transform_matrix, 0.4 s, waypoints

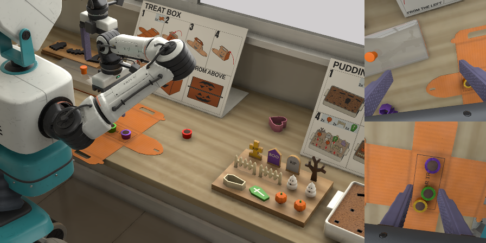R 325 -86 57, 0 0 -100, -100 -6 0, 48. L 433 81 145, 0 0 -100, 0 -100 0, 128. Base. Camera -741 -1285 1111, 63 54 -56, 65 -76 0
right matrix: 0.064 -0.998 0.002 0.325 -0.998 -0.064 0.000 -0.086 0.000 -0.002 -1.000 0.057; gripper: 0.048
left matrix: 1.000 0.001 0.001 0.433 0.001 -1.000 -0.002 0.081 0.001 0.002 -1.000 0.145; gripper: 0.128
base: 0.000 0.000 0.000

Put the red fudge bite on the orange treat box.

right matrix: 0.064 -0.998 -0.001 0.417 -0.998 -0.064 0.001 -0.222 -0.001 0.001 -1.000 0.071
left matrix: 1.000 0.002 0.001 0.433 0.002 -1.000 -0.001 0.081 0.001 0.001 -1.000 0.145
